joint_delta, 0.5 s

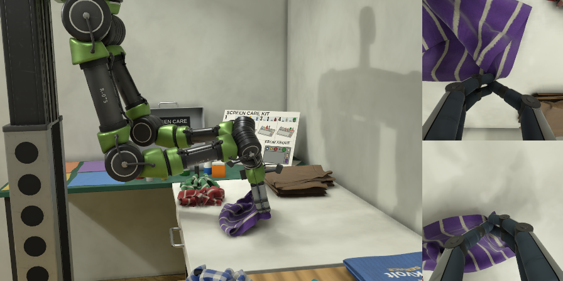R joints -5 5 96 35 -75 105, 564 -121 880, 22 -3 -97, -27 -96 -3, 0, tips 0 -7 144, 12 2 146, -12 2 146. L joints -22 17 80 -42 -95 -75, 595 96 880, 22 -3 -97, 13 99 0, 0, tips 0 2 140, 12 -7 144, -12 -6 144. Torso joints 699. Base. Camera 230 -1441 1326, 13 98 -17, 99 -13 -2

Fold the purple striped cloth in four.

R488432639487532438501t500529481i500477486m500476485 L474417675459500552500t500481488i500519490m500518491 B500500500
